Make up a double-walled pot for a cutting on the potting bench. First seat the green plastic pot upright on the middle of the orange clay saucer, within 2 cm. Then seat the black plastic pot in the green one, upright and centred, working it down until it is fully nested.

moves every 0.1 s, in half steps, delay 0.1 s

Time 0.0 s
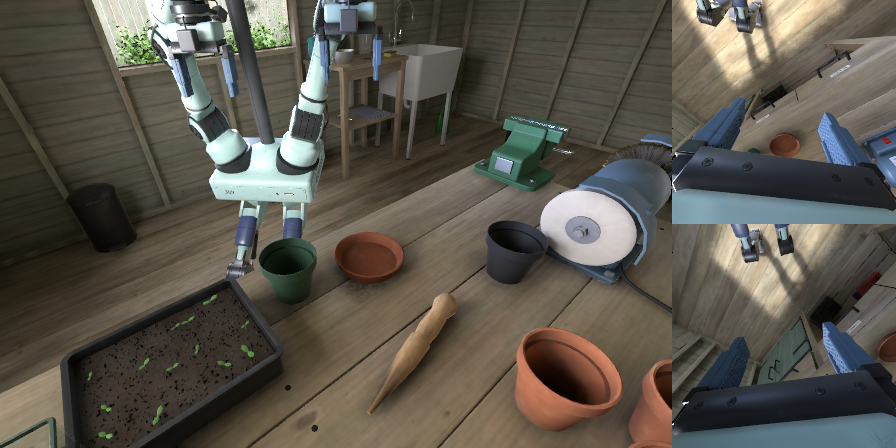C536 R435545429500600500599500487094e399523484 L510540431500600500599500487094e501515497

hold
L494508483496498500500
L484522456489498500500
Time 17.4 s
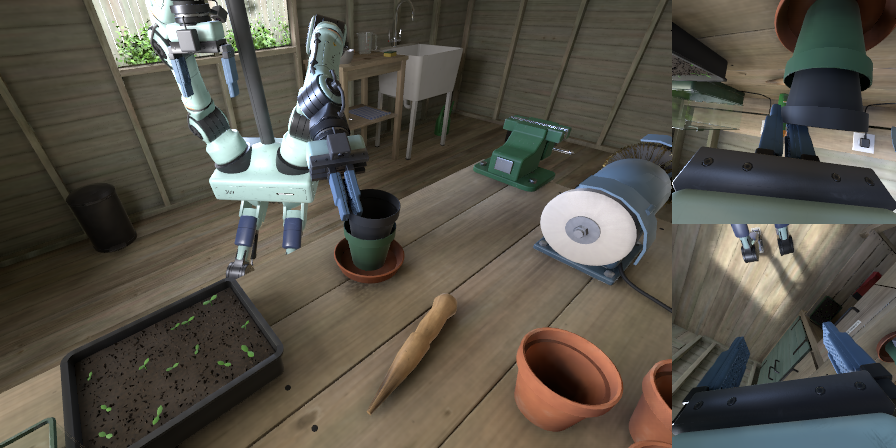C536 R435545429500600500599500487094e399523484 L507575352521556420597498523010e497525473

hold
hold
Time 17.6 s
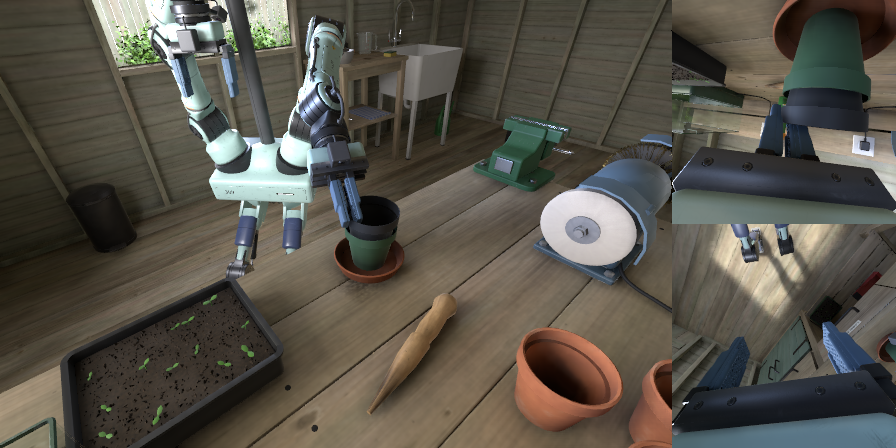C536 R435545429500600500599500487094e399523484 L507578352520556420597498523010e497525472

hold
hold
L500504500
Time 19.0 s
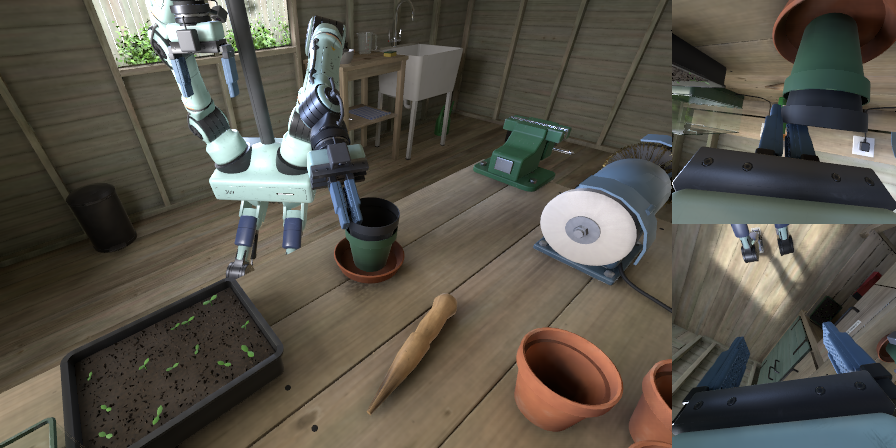C536 R435545429500600500599500487094e399523484 L507578352521556420597498523010e496526472

L509494493502470501500
L510498489500458500500
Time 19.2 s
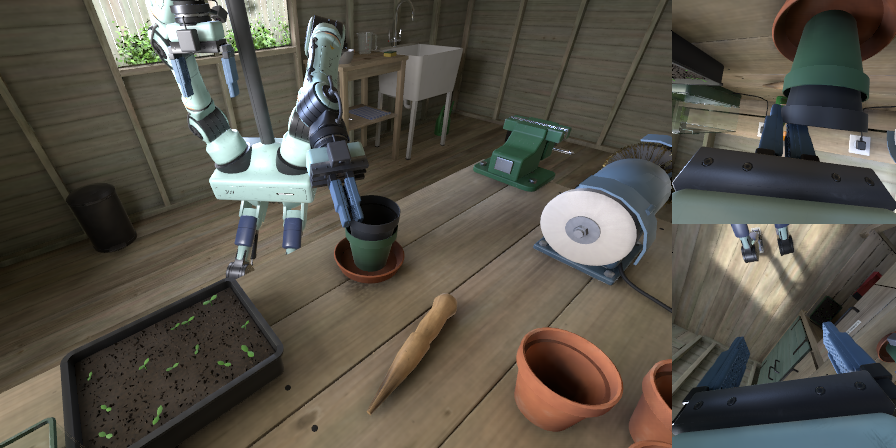C536 R436545429500600500599500487094e399523484 L508577352524556421596498528010e496526472

L513500488500456500500
L509500493498466499500
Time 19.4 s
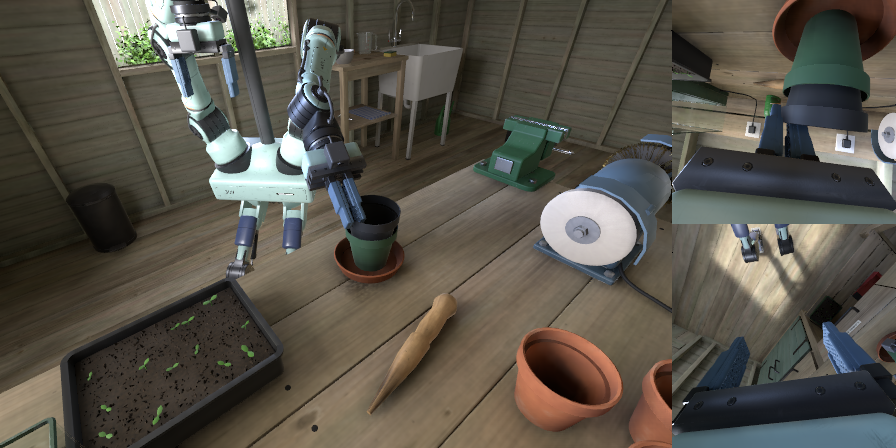C536 R435545429500600500599500487094e399523484 L509577351533557425592498539010e494527469

hold
hold
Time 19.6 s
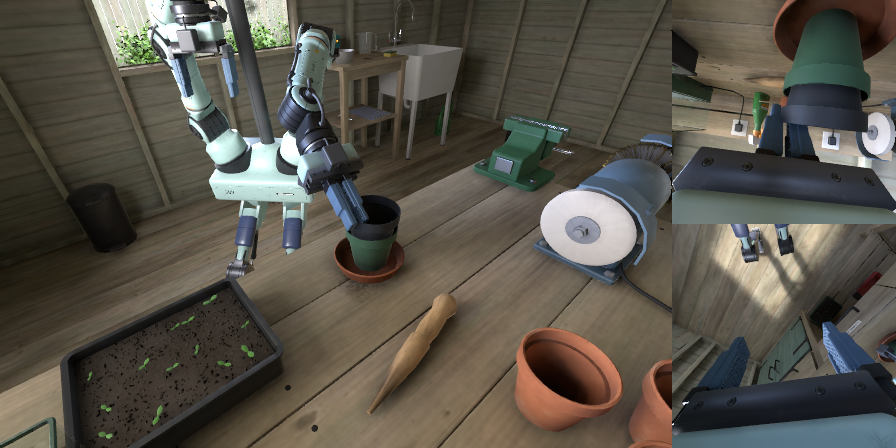C536 R435545429500600500599500487094e399523484 L510577351541556428588498548010e491528466

hold
hold
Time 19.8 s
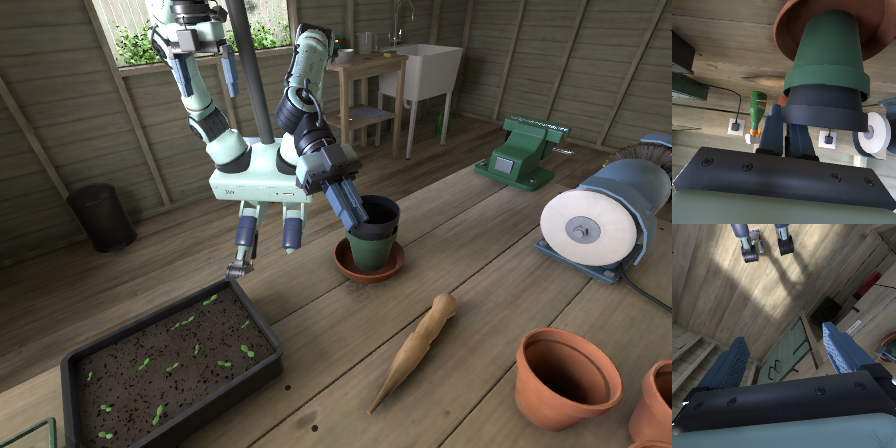C536 R435545429500600500599500487094e399523484 L510577351542556429587498550010e490529466

L500502500
L500506500
L500510500
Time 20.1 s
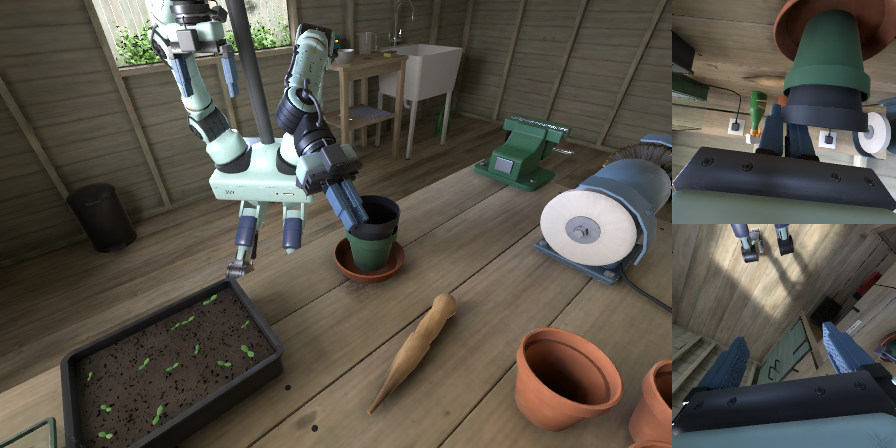C536 R435545429500600500599500487094e399523484 L510577351542556429587498550010e490529466

L500514500
L500516500
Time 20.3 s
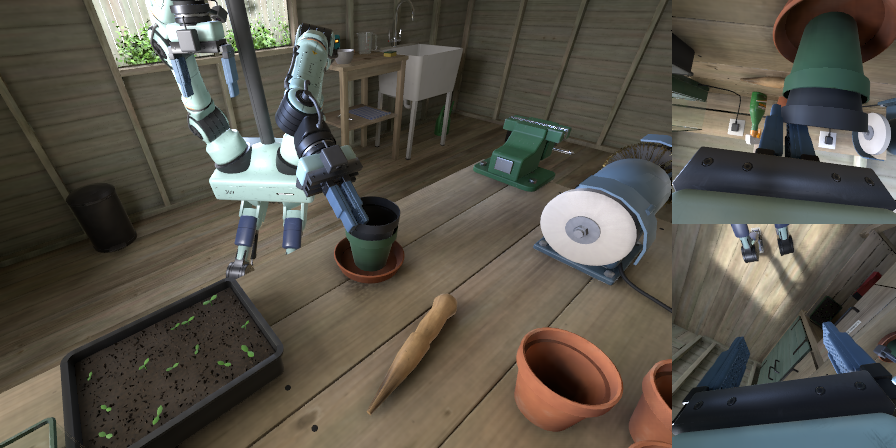C536 R435545429500600500599500487094e399523484 L510578351542556429587498549010e490529465

L500516500
L500500500
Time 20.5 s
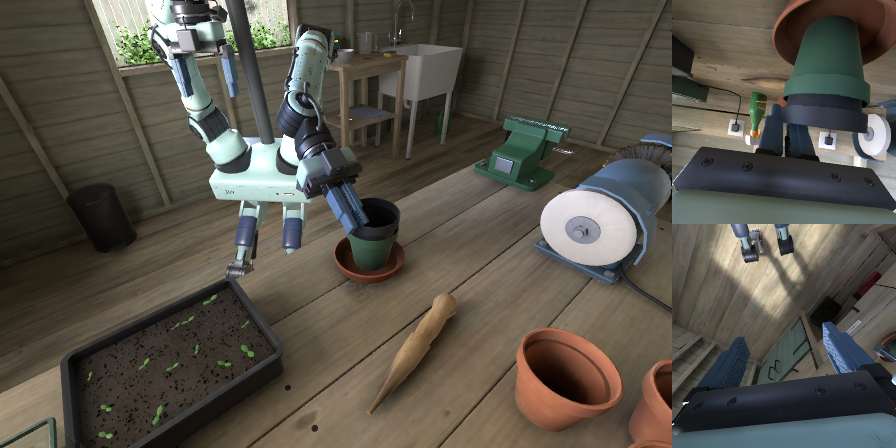C536 R435545429500600500599500487094e399523484 L510579351542556428587498549010e490529465

hold
hold
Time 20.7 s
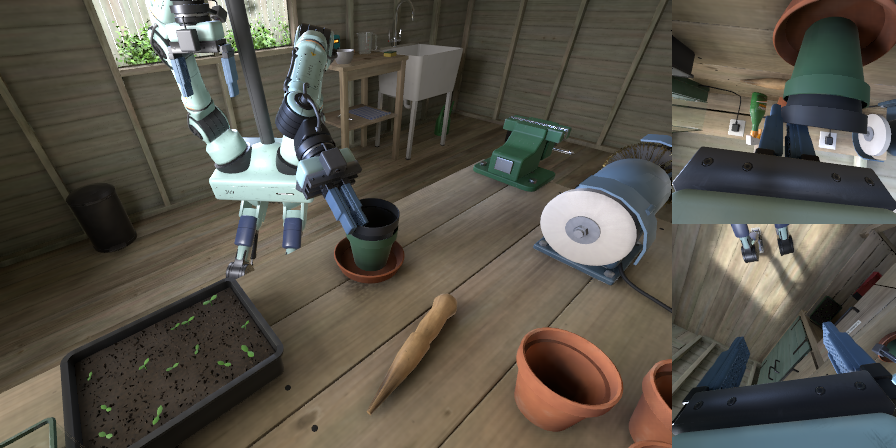C536 R435545429500600500599500487094e399523484 L509579351542556428587498549010e490529465

hold
hold
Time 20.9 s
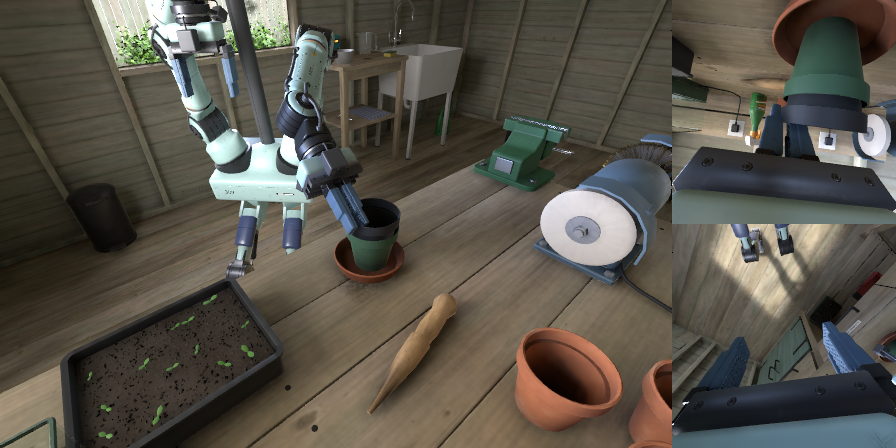C536 R435545429500600500599500487094e399523484 L510579351542556429587498550010e490529465

hold
L500500500500500500540
L500500500500500500540
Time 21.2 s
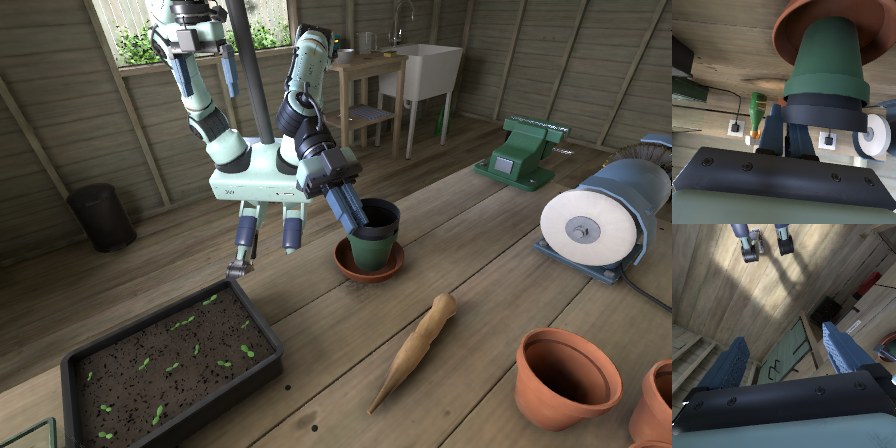C536 R435545429500600500599500487094e399523484 L510579351542556429587498549010e490529465

L500500500500500500540
L500500500500500500540
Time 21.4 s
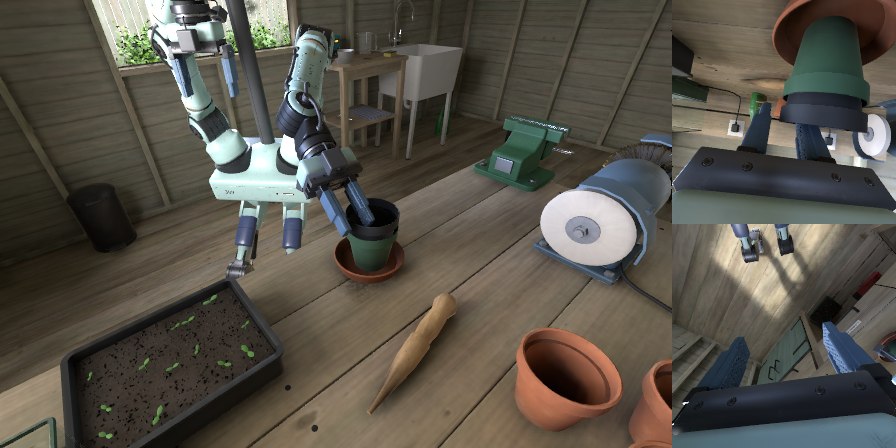C536 R435545429500600500599500487094e399523484 L510579351542556429587498549048e490529465

L500500500500500500536
hold
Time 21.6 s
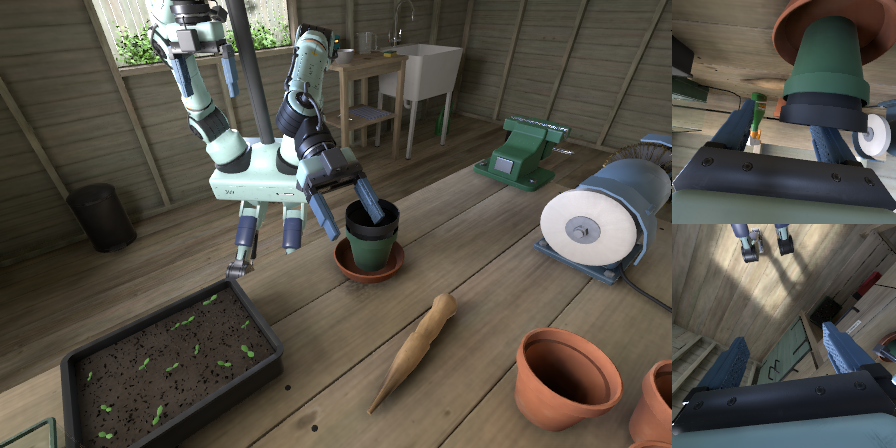C536 R435545429500600500599500487094e399523484 L510579351542556429587498549086e490529465

hold
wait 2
L495492509
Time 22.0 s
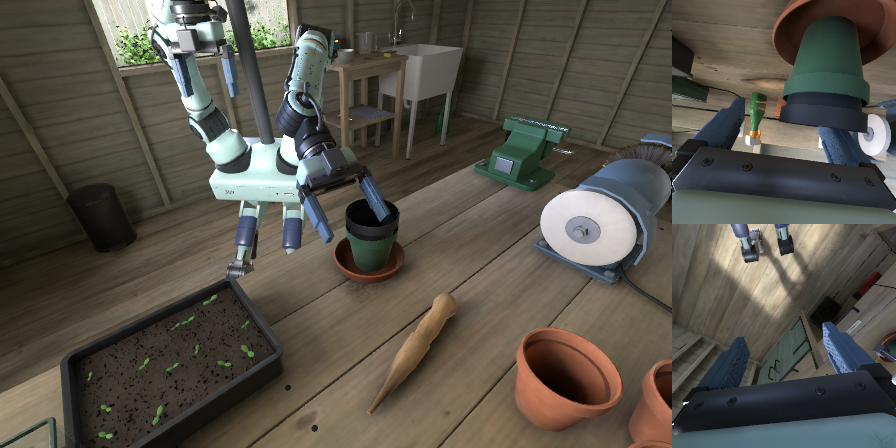C536 R435545429500600500599500487094e399523484 L510579351542556429587498549094e490529465

L487482523
L476464542
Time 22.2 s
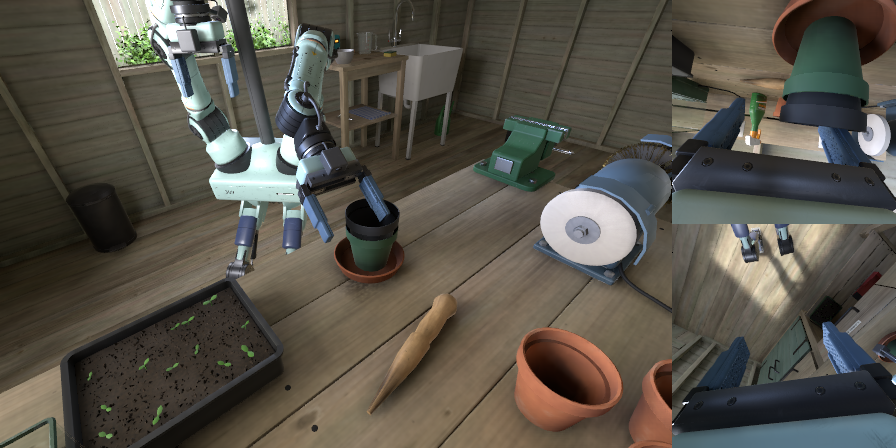C536 R435545429500600500599500487094e399523484 L509579351542556429587498550094e490529465

L466450558
L459436570
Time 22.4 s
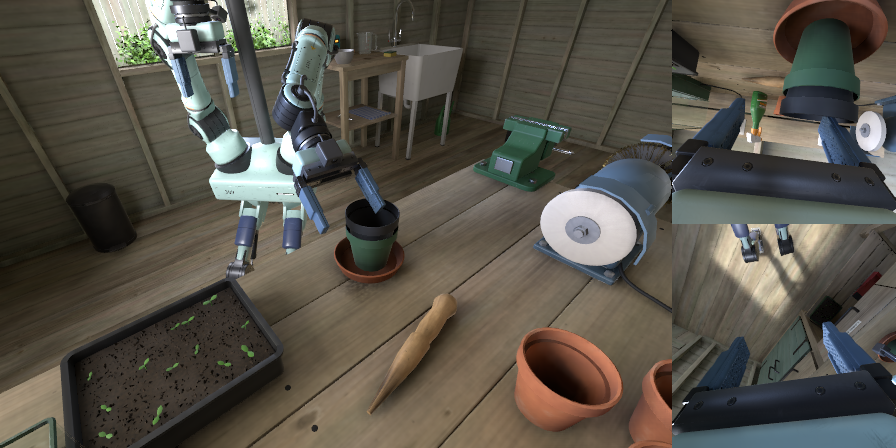C536 R435545429500600500599500487094e399523484 L507576355542556429587498549094e490527468

L455426575
L457426571
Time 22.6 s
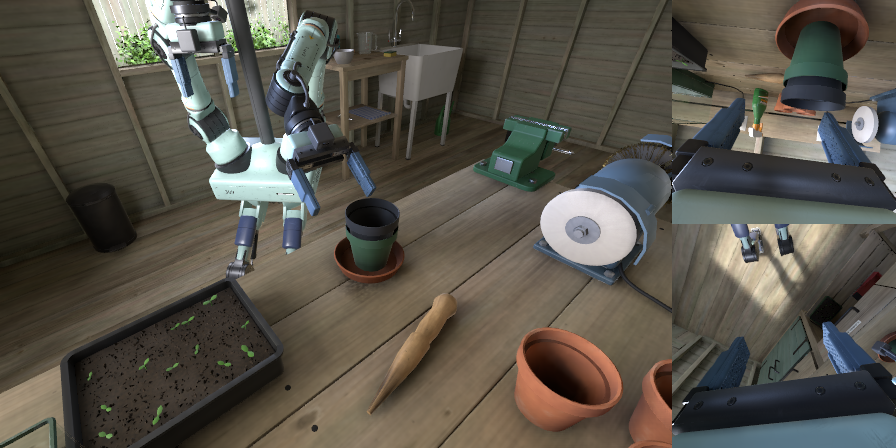C536 R435545429500600500599500487094e399523484 L504570361542556428587498549094e491523473

L462432563
L473452543
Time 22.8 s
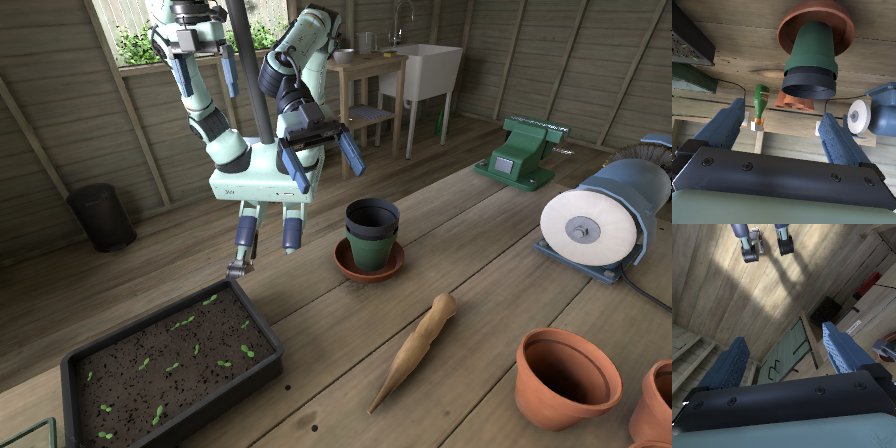C536 R435545429500600500599500487094e399523484 L500564367542556428587498549094e493520479

L487474525
hold
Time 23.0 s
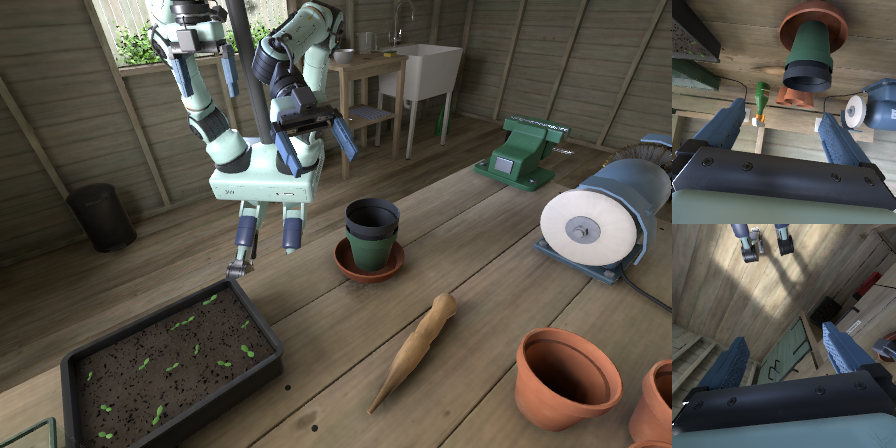C536 R435545429500600500599500487094e399523484 L498560371542556428587498549094e495518483

hold
hold
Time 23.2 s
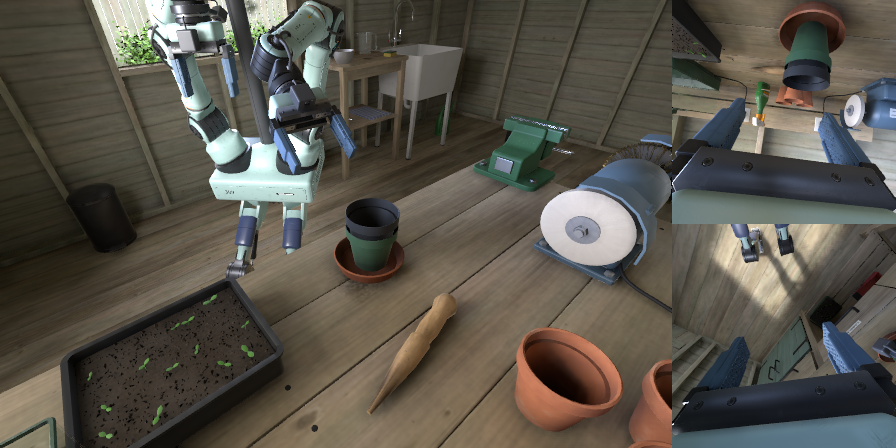C536 R435545429500600500599500487094e399523484 L498559371542556429587498549094e495518484

hold
hold
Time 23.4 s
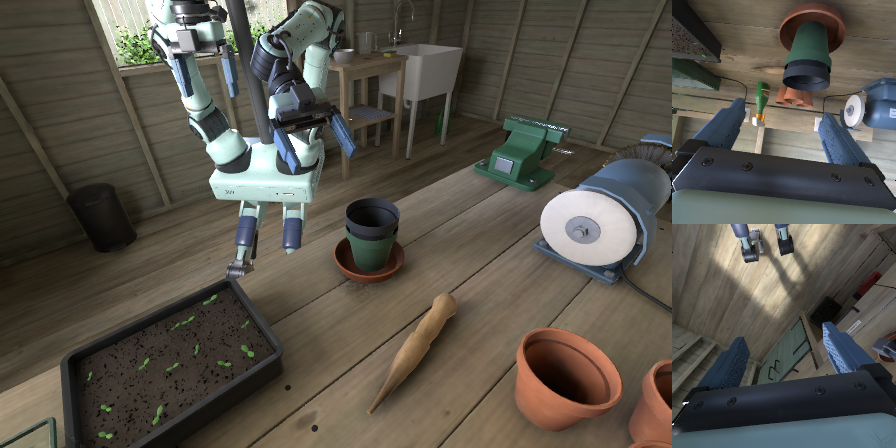C536 R435545429500600500599500487094e399523484 L498559371542556429587498549094e495518484

hold
hold
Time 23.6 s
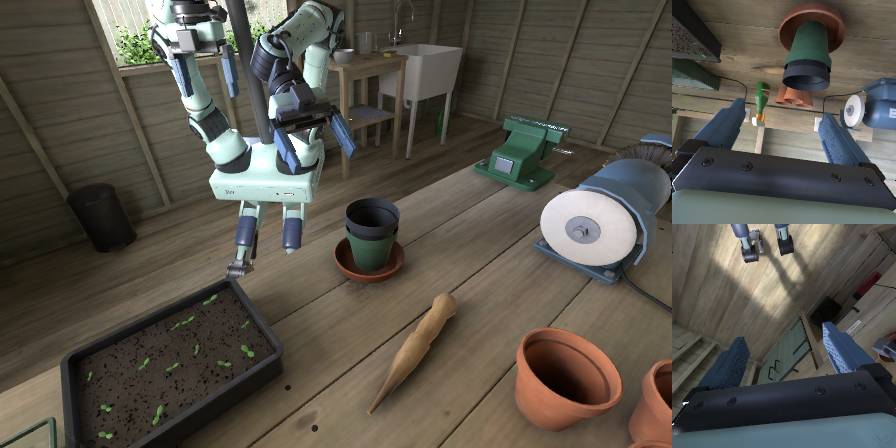C536 R435545429500600500599500487094e399523484 L498559371542556429587498549094e495518484

hold
hold
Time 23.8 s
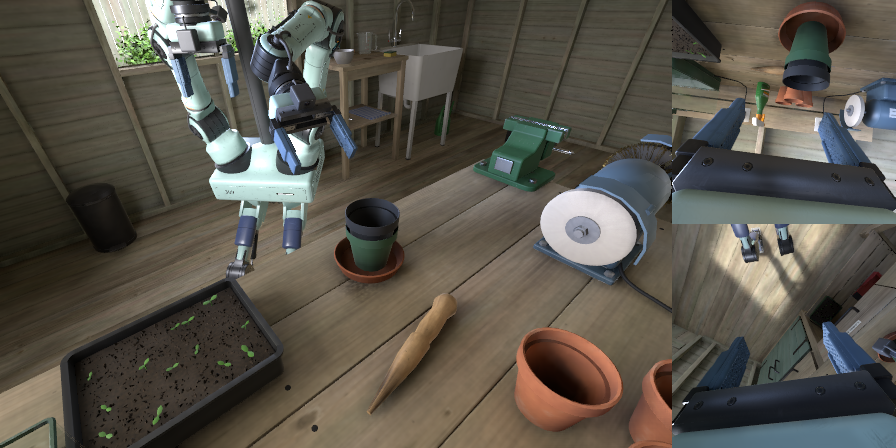C536 R435545429500600500599500487094e399523484 L498559371542556429587498549094e495518484

done
